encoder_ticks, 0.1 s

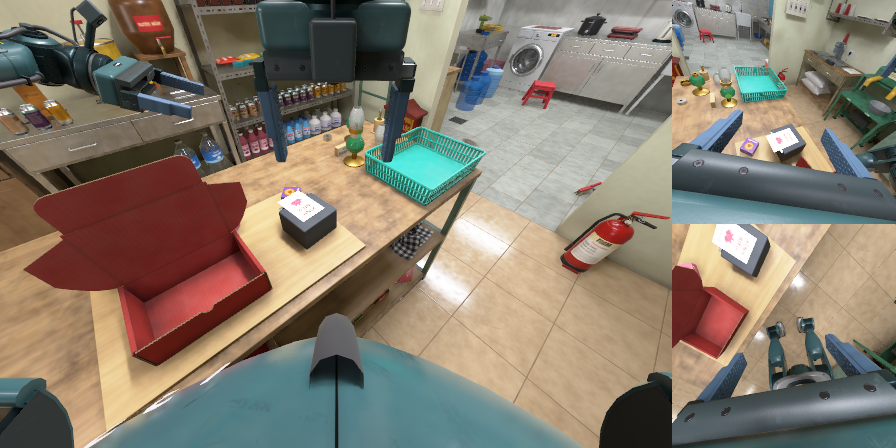R joints 127 15 -89 94 -54 97 -98, 353 2 387, 0 0 -100, 0 -100 0, 110. L joints 117 47 -132 53 8 79 -93, 594 281 363, 19 -92 -35, -98 -20 -2, 109. Torso joints 407. Base. Head 0 46. Camera 110 0 516, 69 0 -72, 0 -100 0
3490,2215,1036,3115,1437,3155,931,110,3381,2579,544,2649,2139,2945,993,109,407,0,0,2048,2049,2572

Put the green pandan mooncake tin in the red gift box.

3489,2215,1036,3114,1437,3155,931,110,3381,2635,581,2711,2007,2924,1024,84,407,0,0,2048,2050,2572
